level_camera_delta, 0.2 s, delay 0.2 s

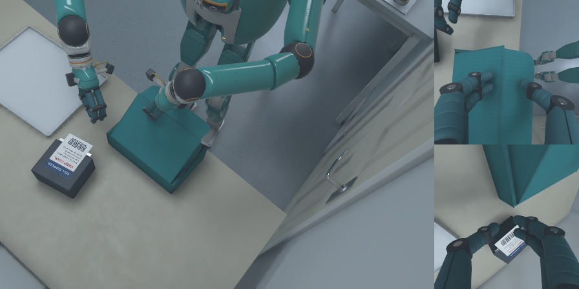R -180 994 537, 18 83 -53, 57 -53 -64, 21, tips 0 -20 146, 12 18 147, -12 18 146. L -5 941 562, -28 91 32, 60 -9 80, 41, tips 0 29 146, 12 -28 147, -12 -28 147. Base. Camera 1963, 15 89 42, 99 -17 0

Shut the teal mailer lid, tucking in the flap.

R522522450510500483501t500500500i500500500m500500500 L500501500500500500499t500500500i500500500m500500499 B500500500
